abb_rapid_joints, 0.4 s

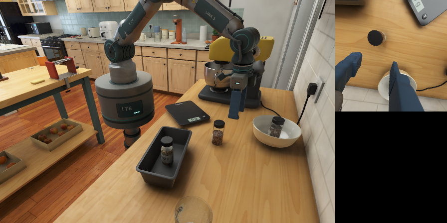R joints -34 45 78 2 53 -6, 589 381 146, 6 6 -100, -63 78 1, 68. Torso joints 287. Camera 1089 -59 491, -83 25 -50, 31 95 -3
MoveAbsJ [-33.8,44.7,77.7,1.5,52.6,-5.8], vmax, fine, tool0;
g_MoveTo 68.4;
Set_torso [286.9];

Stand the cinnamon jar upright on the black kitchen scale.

MoveAbsJ [-31.0,42.2,84.1,-0.3,53.1,0.2], vmax, fine, tool0;
